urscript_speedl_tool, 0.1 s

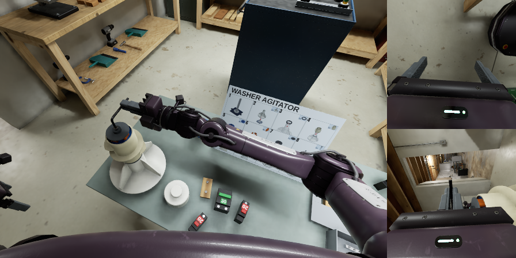R -207 403 378, -94 1 35, 1 100 0, 6. L -609 633 165, 0 100 0, 84 0 -54, 110. Base. Camera 1464, 0 81 58, 100 0 0

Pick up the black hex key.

speedl(in_tool([0.002, -0.069, -0.031, -0.04, 0.00, -0.05]), a=5) # right
rq_move(255) # right
speedl(in_tool([0.000, 0.000, 0.000, 0.00, 0.00, 0.00]), a=5) # left
rq_move(0) # left
set_base([0.000, 0.000, 0.00])
